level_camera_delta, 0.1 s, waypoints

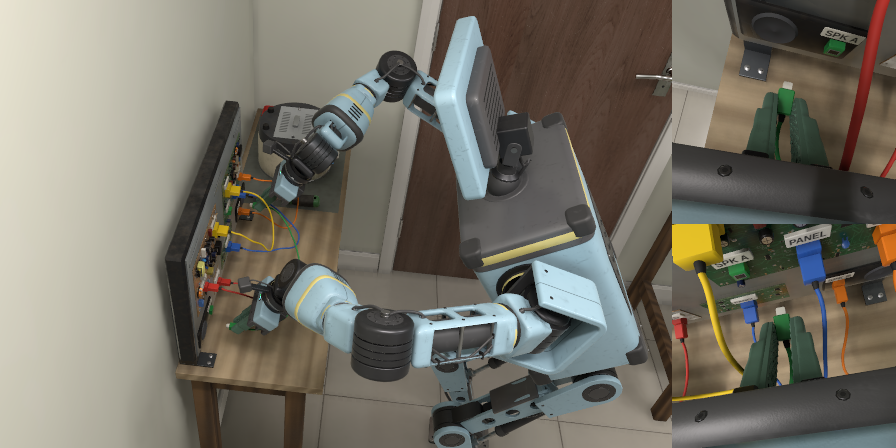R -107 1060 1194, -61 79 5, 9 1 100, 13. L -131 1156 903, -62 78 5, 8 0 100, 13. Base. Camera 1248, 5 68 73, 100 -7 0

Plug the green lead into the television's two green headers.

R482502472500503500487 L490500536500497500487 B500500500
